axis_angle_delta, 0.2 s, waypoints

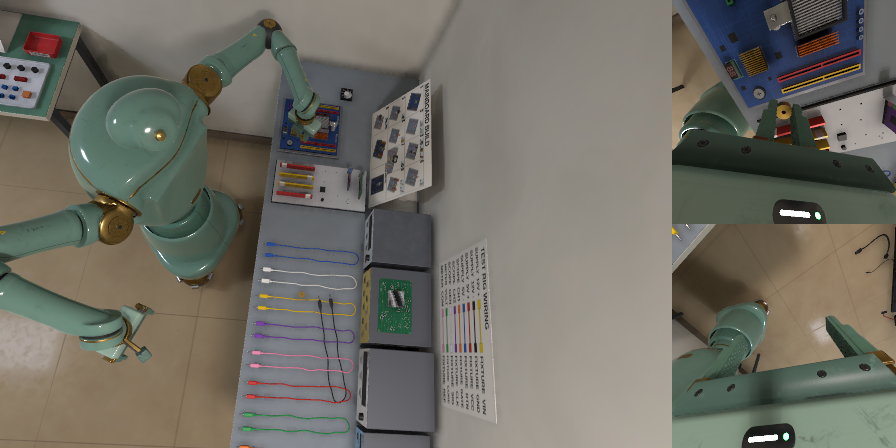R 300 -458 276, 0 0 -100, 0 -100 0, 110. L 398 361 103, 0 0 -100, 98 -21 0, 20. Base. Camera 647 -355 1371, 0 34 -94, 91 40 14

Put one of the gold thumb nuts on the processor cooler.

right position: 0.0 -0.1 0.0; rotation: -0.79 -0.61 -0.04 0.1
left position: -1.2 8.8 1.1; rotation: 0.01 0.01 1.00 10.9; gripper: 1.0
base: 0.0 0.0 0.0
